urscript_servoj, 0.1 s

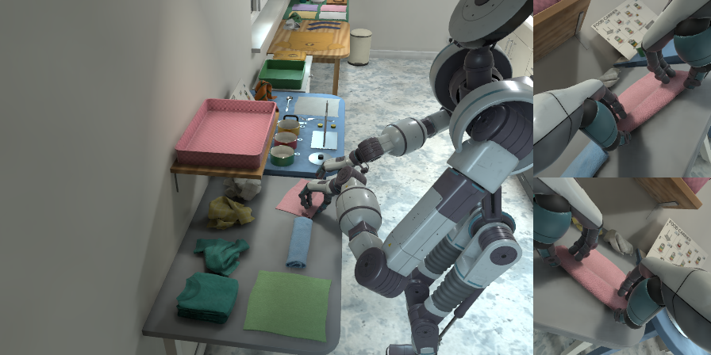R joints -10 49 -14 128 -7 -56 59, 449 -331 778, 18 -7 -98, 97 -14 19, 28, tips 21 34 153, 30 82 155, 6 82 155. L joints 47 20 -80 110 -5 -69 59, 500 -178 778, 18 -6 -98, -86 47 -18, 28, tips 21 -34 153, 30 -82 154, 5 -82 154. Torso joints 535. Base. Camera 456 1285 1892, 13 -82 -56, -99 -15 -1
servoj([-0.1779, 0.8532, -0.2522, 2.2342, -0.1172, -0.9780, 1.0244]) # right
rq_move(196) # right
set_thumb([0.021, 0.034, 0.153]) # right
set_index([0.030, 0.082, 0.155]) # right
set_middle([0.006, 0.082, 0.155]) # right
servoj([0.8214, 0.3489, -1.3893, 1.9171, -0.0811, -1.2110, 1.0238]) # left
rq_move(195) # left
set_thumb([0.021, -0.034, 0.153]) # left
set_index([0.030, -0.082, 0.154]) # left
set_middle([0.005, -0.082, 0.154]) # left
set_torso([0.535])
set_base([0.000, 0.000, 0.0000])

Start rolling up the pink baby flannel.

servoj([-0.1922, 0.8338, -0.2592, 2.2169, -0.1777, -0.9453, 1.0453]) # right
rq_move(195) # right
servoj([0.8037, 0.3539, -1.3977, 1.9064, -0.1318, -1.1841, 1.0408]) # left
set_base([0.000, 0.000, -0.0001])
